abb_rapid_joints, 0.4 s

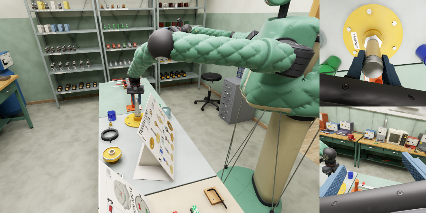R joints 18 86 -8 124 -85 14 -25, 721 -415 1330, 81 58 -7, 56 -74 37, 110. L joints 101 18 -123 85 -75 61 157, 850 8 924, 0 0 -100, 99 11 0, 32. Torso joints 738. Base. Camera 478 1086 1474, 17 -87 -46, -98 -18 -2
T_ROB_R: MoveAbsJ [17.9,86.0,-7.7,123.9,-84.6,14.4,-25.2], vmax, fine, tool0;
T_ROB_R: g_MoveTo 110.0;
T_ROB_L: MoveAbsJ [101.1,18.0,-123.5,85.0,-75.4,61.2,156.6], vmax, fine, tool0;
T_ROB_L: g_MoveTo 32.3;
Set_torso [737.7];
Set_base [0.0,0.0,0.0];

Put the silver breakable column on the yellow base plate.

T_ROB_R: MoveAbsJ [17.9,86.0,-7.7,124.0,-84.7,14.5,-25.1], vmax, fine, tool0;
T_ROB_L: MoveAbsJ [100.7,18.0,-123.2,85.0,-76.0,61.6,151.5], vmax, fine, tool0;
T_ROB_L: g_MoveTo 24.4;
